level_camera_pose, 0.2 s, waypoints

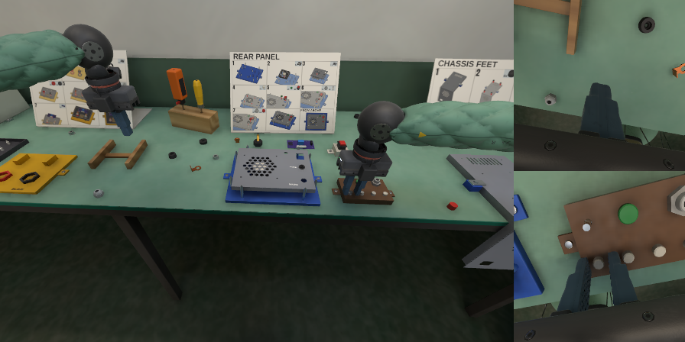R 262 435 412, 0 100 0, 100 0 -5, 21. L -369 320 535, 0 100 0, 100 0 -5, 0. Base. Head 3 41. Camera 469, 0 66 75, 100 0 0
R566609353500600500600500495021 L408580384500600500600500495000 B500500500 E500500

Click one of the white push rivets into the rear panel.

R565609353500600500600500495000 E501500
